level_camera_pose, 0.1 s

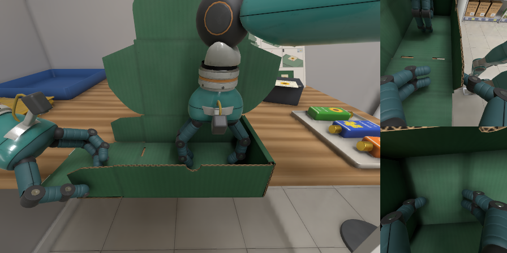R 41 224 261, -1 100 0, -100 -1 2, 67, tips 0 -42 142, 12 42 144, -12 42 144. L -156 212 202, 76 65 1, 1 1 -100, 46, tips 0 33 133, 12 -30 131, -12 -30 132. Base. Head 0 30. Camera 241, 0 50 87, 100 0 0
R510556315499600500400499502067t500500500i500500500m500500500 L461553301576565501501501400046t500500500i500500500m500500500 B500500500 E500500

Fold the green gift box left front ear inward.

R510557315499600500400499502070t500497502i500501501m500502501 L463553308576565501500501400037t500498499i500506499m500507499
